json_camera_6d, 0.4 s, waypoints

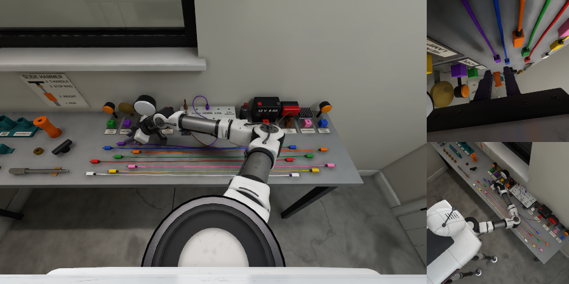R -358 -18 740, -82 31 49, -3 83 -56, 24. Base. Head 0 55. Camera 1449, 0 -57 -82
{"arm": {"position": [-0.358, -0.018, 0.740], "rotation": [0.575, 0.473, 0.668, -0.026, 0.826, -0.563], "gripper": 0.024}, "base": [0.000, 0.000, 0.000], "head": [0.000, 0.959]}

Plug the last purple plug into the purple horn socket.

{"arm": {"position": [-0.403, -0.002, 0.763], "rotation": [0.575, 0.461, 0.676, 0.000, 0.826, -0.563], "gripper": 0.024}, "base": [0.000, 0.000, 0.000], "head": [-0.002, 0.959]}
